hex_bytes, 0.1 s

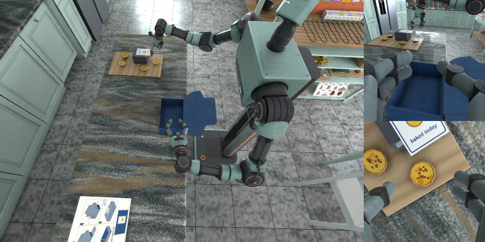R -176 891 1058, -26 95 16, 52 0 86, 76, tips 0 -47 146, 12 46 147, -12 46 146. L -9 781 387, -16 10 98, 99 2 15, 32, tips 0 25 145, 12 -24 146, -12 -24 147. Base. Camera 1910, 3 89 45, 100 -3 0

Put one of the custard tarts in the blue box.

7EC7F686C800800800664800800800800800800800800800800800800800800800BFA800800800800800800800800800800800800
